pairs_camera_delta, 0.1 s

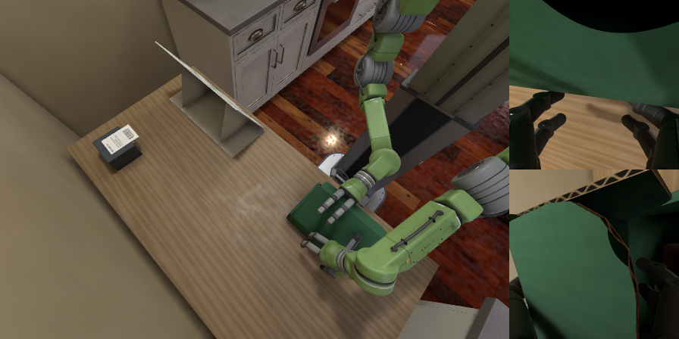R 206 145 681, -74 67 -4, 22 30 93, 109, tips 18 -63 146, 18 62 147, -18 67 146, -18 -62 146. L 199 263 727, -23 20 95, 66 75 0, 76, tips 18 46 147, 18 -46 147, -18 -46 147, -18 46 147. Base. Camera 1625, 2 -41 -91

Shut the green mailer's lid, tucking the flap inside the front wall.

R: position x=-5 y=-1 z=-4 rotation rx=-4.5 ry=-3.6 rz=+4.6 grip=+1 thumb thumb_x=+0 thumb_y=+0 thumb_z=+0 index index_x=+0 index_y=+1 index_z=+0 middle middle_x=+0 middle_y=-4 middle_z=+0 ring ring_x=+0 ring_y=+0 ring_z=+0 | L: position x=+0 y=+0 z=+0 rotation rx=+0.0 ry=+0.1 rz=+0.1 grip=-1 index index_x=+0 index_y=+1 index_z=+0 middle middle_x=+0 middle_y=+0 middle_z=+0 ring ring_x=+0 ring_y=+0 ring_z=+0 | base forward=+0 left=+0 turn_left=+0.0
